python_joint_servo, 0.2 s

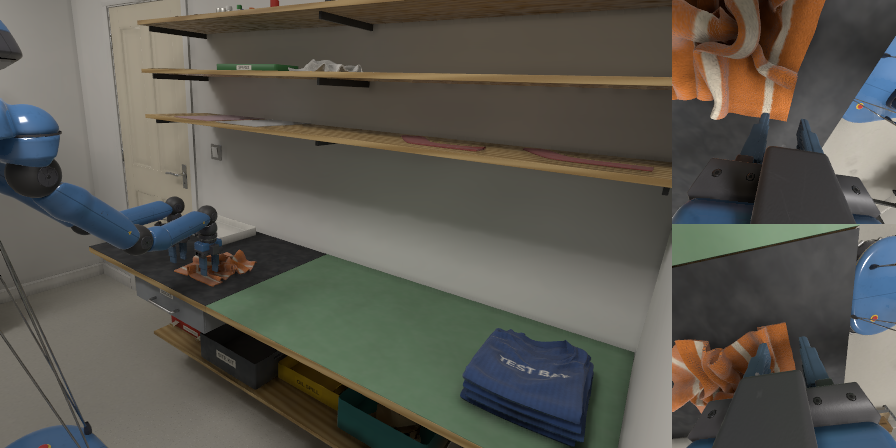R joints -12 41 56 0 -97 101, 655 -99 63, 0 0 -100, -100 -1 0, 43. L joints -12 40 59 0 -99 -70, 647 95 63, 0 0 -100, -99 -14 0, 41. Torso joints 667. Base. Camera -310 -1417 758, 77 57 -30, 61 -79 4
right.servo_j([-0.201, 0.722, 0.973, -0.001, -1.697, 1.757])
right.gripper.move(0.043)
left.servo_j([-0.210, 0.691, 1.032, 0.000, -1.721, -1.222])
left.gripper.move(0.041)
torso.move(0.667)
base.move(0.000, 0.000, 0.000)

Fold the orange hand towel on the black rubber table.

right.servo_j([-0.203, 0.715, 0.957, -0.001, -1.672, 1.759])
left.servo_j([-0.209, 0.683, 1.015, -0.001, -1.696, -1.222])
